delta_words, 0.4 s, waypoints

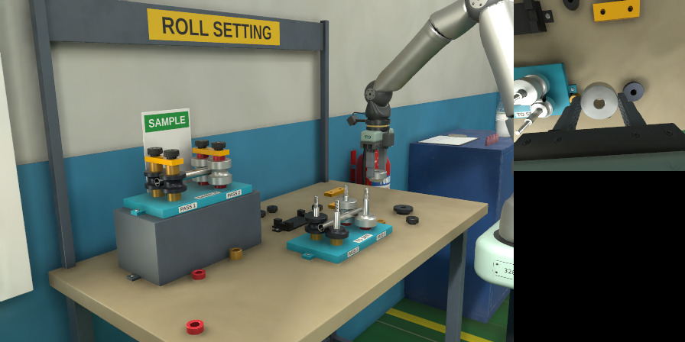R 340 280 1304, 0 100 0, 67 0 74, 57. Base. Camera 1272, -1 20 98, 100 3 0

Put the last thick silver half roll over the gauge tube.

R left 66 up 26 near 149 tipaway 0 close 10 B500500500
